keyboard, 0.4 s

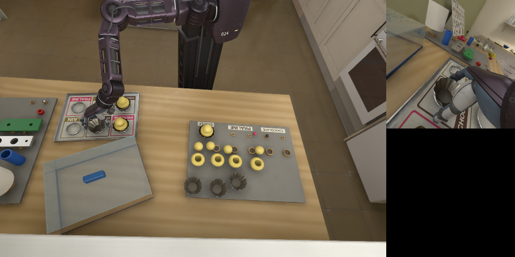R -353 745 407, -2 96 -28, -99 -5 -13, 80, tips 13 -7 104, 20 86 105, 5 86 105, -8 34 51, -18 34 46. Base. Camera 770, 6 87 48, 100 -7 0

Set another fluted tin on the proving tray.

> d5 r55 s2 q2 x1 ring 0 -2 3 little 0 1 1
